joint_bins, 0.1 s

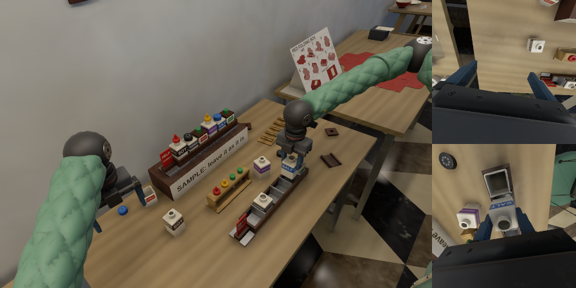R joints 100 38 -101 121 -85 82 -18, 633 -61 124, 0 1 -100, -99 -16 0, 48. L joints 113 71 -101 104 99 -98 33, 711 510 266, 0 0 -100, 0 -100 0, 110. Torso joints 534. Camera 216 522 807, 64 -42 -64, -60 -79 -9

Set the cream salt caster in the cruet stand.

128 128 128 128 128 128 129 89 128 128 128 128 128 128 128 255 128
